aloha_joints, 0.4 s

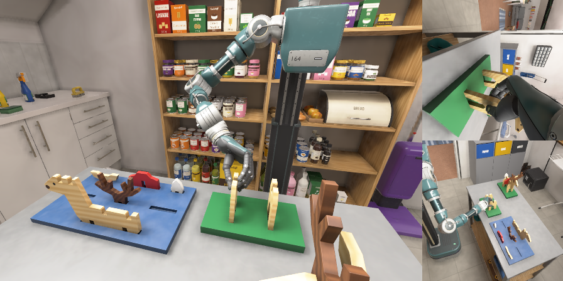R joints 12 49 -32 101 80 -34 -105, 536 -165 98, 76 5 -64, -12 99 -6, 7, tips 15 36 124, 21 58 125, 4 57 126, -13 53 121, -28 55 109. Torso joints 829. Base. Camera 959 -106 425, -87 -27 -41, -29 96 0
[0.210, 0.863, -0.567, 1.762, 1.388, -0.592, -1.835, 0.07, 0.015, 0.036, 0.124, 0.021, 0.058, 0.125, 0.004, 0.057, 0.126, -0.013, 0.053, 0.121, -0.028, 0.055, 0.109, 0.829, 0.000, 0.000, 0.000]

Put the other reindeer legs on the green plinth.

[0.206, 0.858, -0.570, 1.749, 1.397, -0.587, -1.855, 0.00, 0.014, 0.052, 0.118, 0.020, 0.049, 0.122, 0.005, 0.050, 0.122, -0.013, 0.052, 0.121, -0.028, 0.055, 0.109, 0.829, 0.000, 0.000, 0.000]
